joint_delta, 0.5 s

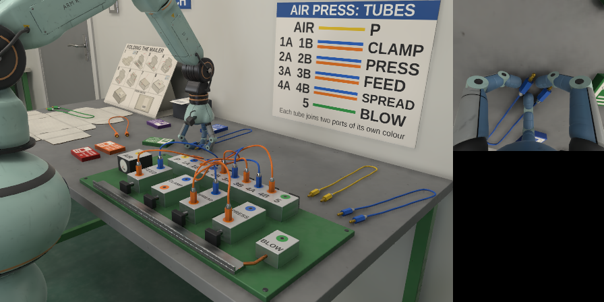R joints 5 52 83 1 38 -86, 561 -50 -13, 0 0 -100, 16 99 0, 27, tips 0 -21 133, 18 11 132, -19 11 132. Torso joints 292. Base. Camera -382 -778 406, 78 52 -34, 55 -83 0

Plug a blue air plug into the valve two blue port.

R500501499500500500488t500504500i496498500m507497500 B500500500
